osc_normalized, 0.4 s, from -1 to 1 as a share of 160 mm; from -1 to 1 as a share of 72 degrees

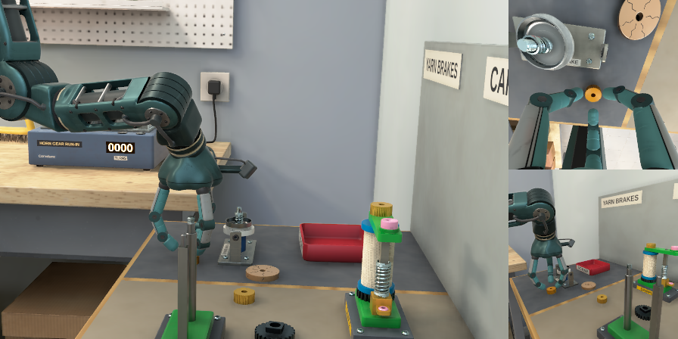R 383 -208 35, 0 0 -100, -74 -68 0, 36, tips 0 -27 152, 22 13 152, -22 13 152. Camera 105 -1197 365, 36 91 -20, 93 -36 3

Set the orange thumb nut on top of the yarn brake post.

[0.000, -0.003, -0.056, 0.000, 0.000, 0.000, 0.49, 0.000, 0.000, 0.000, 0.000, 0.000, 0.000, 0.000, 0.000, 0.000]
